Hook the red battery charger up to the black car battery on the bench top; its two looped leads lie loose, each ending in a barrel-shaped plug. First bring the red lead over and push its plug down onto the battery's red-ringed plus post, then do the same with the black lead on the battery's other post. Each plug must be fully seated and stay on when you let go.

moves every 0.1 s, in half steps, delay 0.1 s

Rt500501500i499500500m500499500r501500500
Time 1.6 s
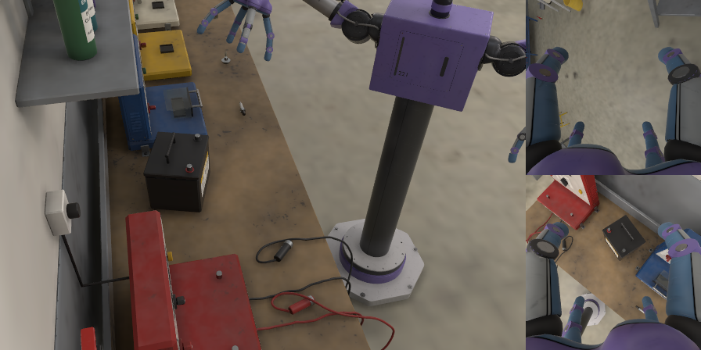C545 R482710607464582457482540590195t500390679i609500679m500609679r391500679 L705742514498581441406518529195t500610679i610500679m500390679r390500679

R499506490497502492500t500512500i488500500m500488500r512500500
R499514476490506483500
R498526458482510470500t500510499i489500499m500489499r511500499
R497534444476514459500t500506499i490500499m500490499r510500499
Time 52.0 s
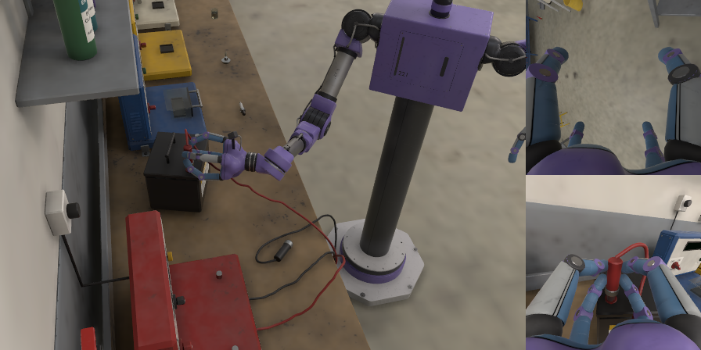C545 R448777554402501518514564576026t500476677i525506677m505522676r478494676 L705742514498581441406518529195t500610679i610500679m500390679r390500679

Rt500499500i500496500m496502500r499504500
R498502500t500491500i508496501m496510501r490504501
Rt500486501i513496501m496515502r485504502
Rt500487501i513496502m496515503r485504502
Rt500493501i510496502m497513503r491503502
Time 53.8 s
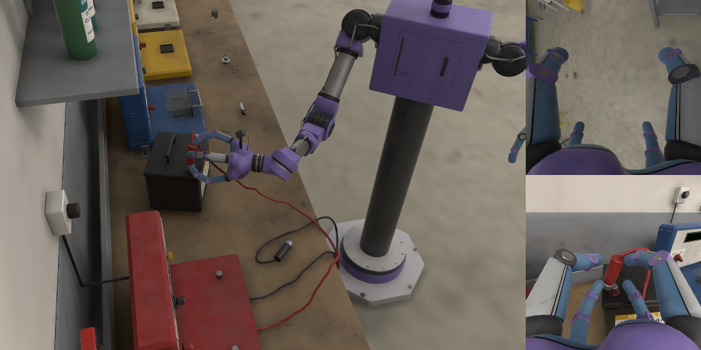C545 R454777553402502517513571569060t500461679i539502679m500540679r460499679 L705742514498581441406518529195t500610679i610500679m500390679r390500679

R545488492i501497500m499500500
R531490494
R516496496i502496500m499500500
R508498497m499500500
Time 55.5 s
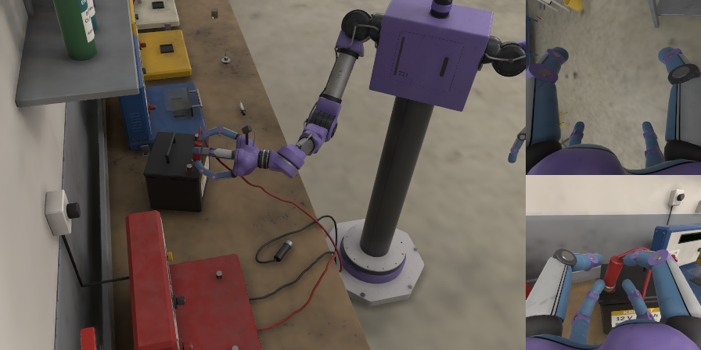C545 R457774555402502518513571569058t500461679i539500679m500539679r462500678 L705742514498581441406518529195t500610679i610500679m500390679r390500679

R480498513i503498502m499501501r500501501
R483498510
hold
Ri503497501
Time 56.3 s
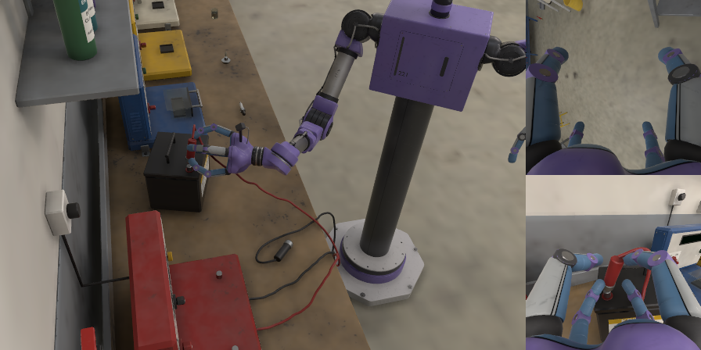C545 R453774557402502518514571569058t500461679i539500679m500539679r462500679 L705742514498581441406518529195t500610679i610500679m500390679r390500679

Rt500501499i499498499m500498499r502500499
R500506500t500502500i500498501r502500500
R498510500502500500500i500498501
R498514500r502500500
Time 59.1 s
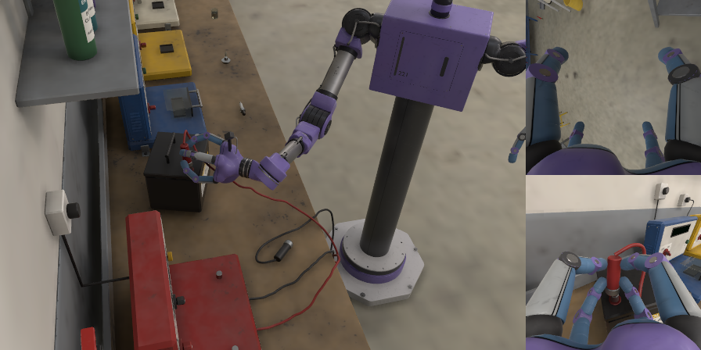C545 R447777554407504536527574562035t500472676i529501676m501527676r471499677 L705742514498581441406518529195t500610679i610500679m500390679r390500679

R498496500498508500500t500503499i494499498m499495498r508501497
hold
Ri494498498
Rt500503499
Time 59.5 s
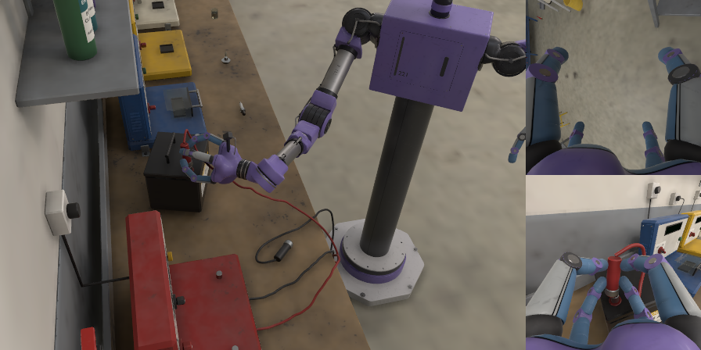C545 R446776554409505541530575559032t500473676i528502676m501525675r472498676 L705742514498581441406518529195t500610679i610500679m500390679r390500679

Rr508502497
Rm498495498
Ri494498497
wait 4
R500492502502500502500i494497498m499496499
R500488502506498503500t500502500i495497498m499497499r506502498
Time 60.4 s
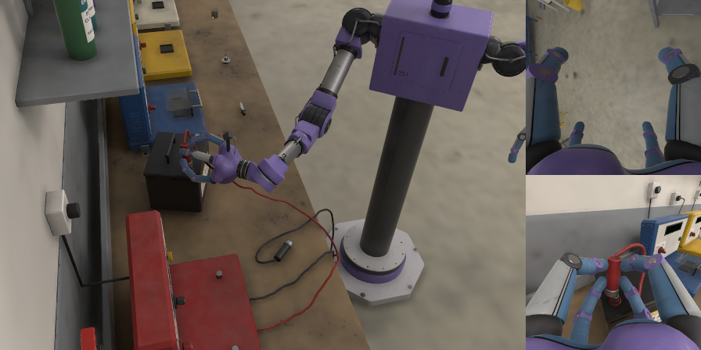C545 R446776554409505541530575559032t500474676i527503676m501525675r472498677 L705742514498581441406518529195t500610679i610500679m500390679r390500679

R502490500509498507500t500501500i496498499
R504494497513496508500m498497499r505502498
R506498497515496508500
R506500499515496508500t500501500i496497499r505502499
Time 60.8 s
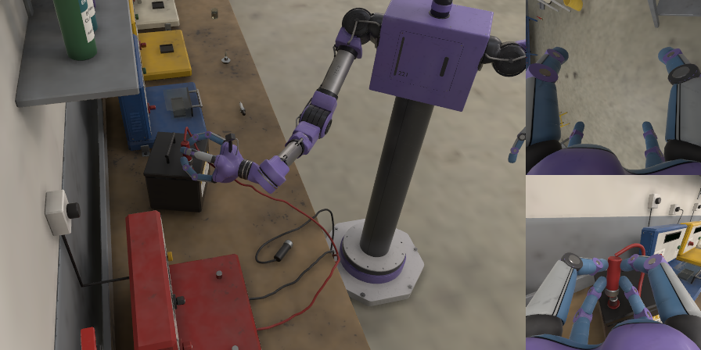C545 R447774554408498539526571565032t500474677i528503677m501525676r472498677 L705742514498581441406518529195t500610679i610500679m500390679r390500679

R504502497515496508500m499498500
R504502497513496508500
R504500499511496507500r506502498
Rt500502500m499497499
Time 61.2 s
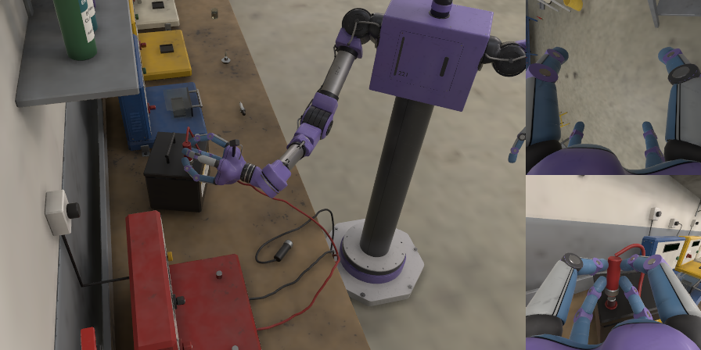C545 R449774554407489536520565573032t500474677i527503677m501526677r471498678 L705742514498581441406518529195t500610679i610500679m500390679r390500679

R500500500504498503500
R498500500
Rt500502499i495497498m499496499r506502498
R498498500500500500500
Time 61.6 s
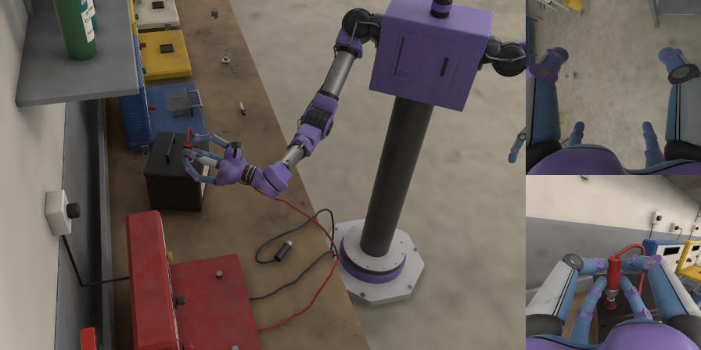C545 R449774554407487534519564575032t500474678i528503677m501526677r472498678 L705742514498581441406518529195t500610679i610500679m500390679r390500679

Rr507502498
hold
R500502500t500503499i494497498m499496498r507502497
R500506500m499495498r508502497
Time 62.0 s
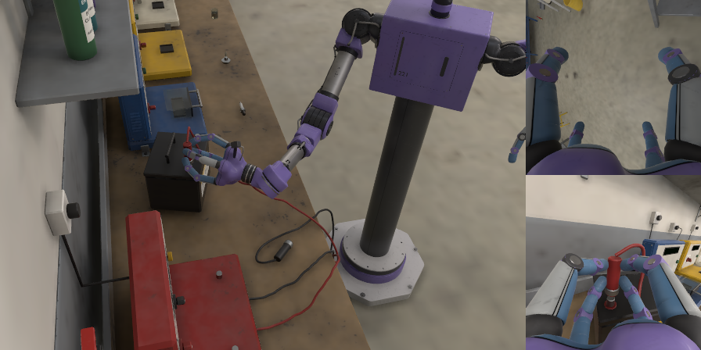C545 R449774554407487535519564575031t500474677i527503677m502525677r472498678 L705742514498581441406518529195t500610679i610500679m500390679r390500679

R500512498502500502500
R500512498t500503499
R500510500i493497498m498494498
R500510502i493497497r508502496
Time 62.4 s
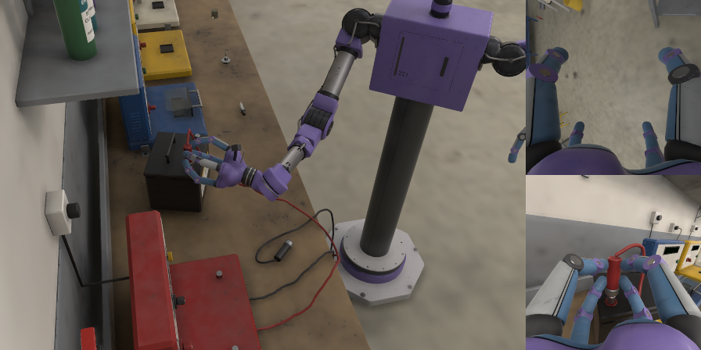C545 R449776553407486535519563575031t500475678i527503678m502525677r472498678 L705742514498581441406518529195t500610679i610500679m500390679r390500679

R498510500t500504498
R498510500
R500512500r508502497
Rr508503497
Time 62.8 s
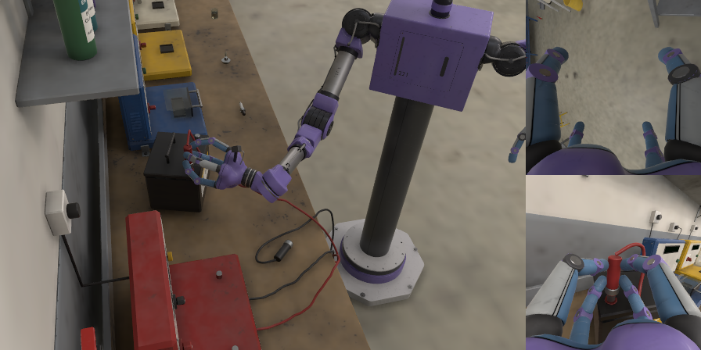C545 R449777553407486535518564575029t500475677i528502678m503524677r473497678 L705742514498581441406518529195t500610679i610500679m500390679r390500679

Ri492498497
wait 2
R500502500
R500498500
R500494500
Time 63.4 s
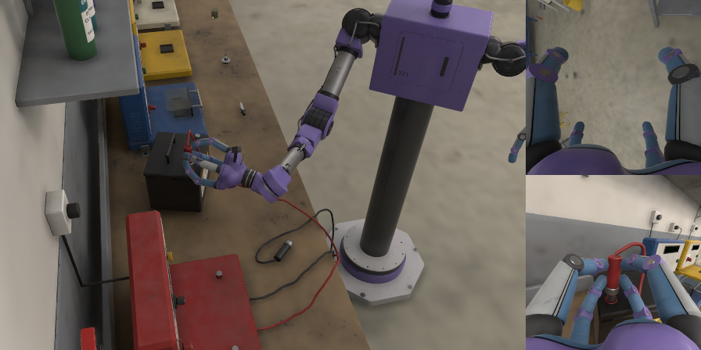C545 R449778553407486535518563575029t500475677i528502678m503523677r474496678 L705742514498581441406518529195t500610679i610500679m500390679r390500679

R500492500
hold
hold
hold
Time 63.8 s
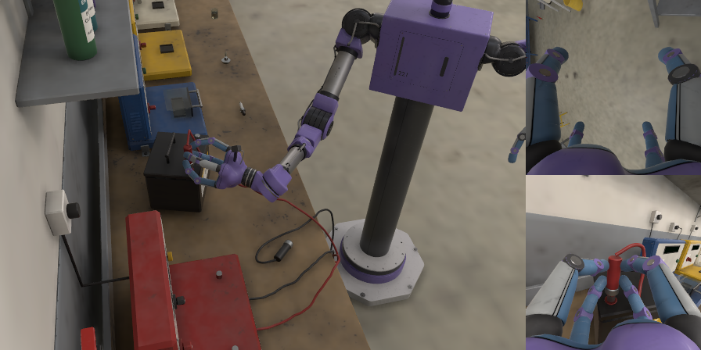C545 R449777553407487535519563575029t500476677i526504678m502524677r473497678 L705742514498581441406518529195t500610679i610500679m500390679r390500679

R500498500t500501500i496496498m498496498r506503497
R498500500i497496499m498498499r504503498
R498502502t500499501i498496500m498499500r503503499
Ri499496500m498499500
Rm498500500r502502499
R498500500
hold
